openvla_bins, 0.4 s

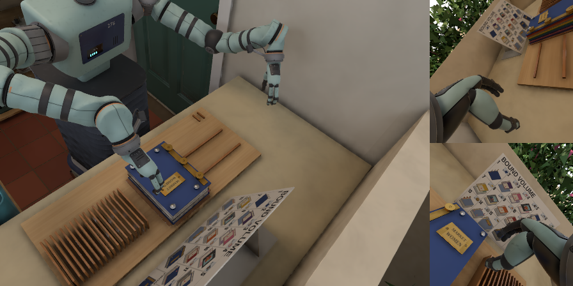R -169 99 768, -10 61 78, 72 59 -37, 46, tips 13 10 105, 20 68 106, 6 69 106. L 182 -168 1039, -10 62 78, -19 -78 59, 60, tips 13 -3 104, 18 -76 105, 4 -76 105. Base. Camera 858, 10 -61 -78

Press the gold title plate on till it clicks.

done
